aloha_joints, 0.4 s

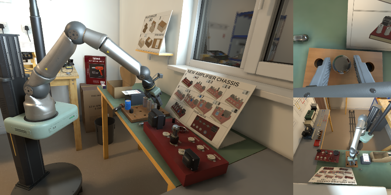R joints -5 36 18 92 17 27 -48, 647 268 62, 34 43 -84, 79 -62 -1, 42. Torso joints 369. Base. Camera 818 -646 411, -24 91 -33, 96 28 6
[-0.084, 0.623, 0.320, 1.600, 0.302, 0.474, -0.837, 0.38, 0.369, 0.000, 0.000, 0.000]

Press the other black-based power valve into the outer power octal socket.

[-0.152, 0.629, 0.239, 1.557, 0.293, 0.553, -0.823, 0.38, 0.369, 0.000, 0.000, 0.000]
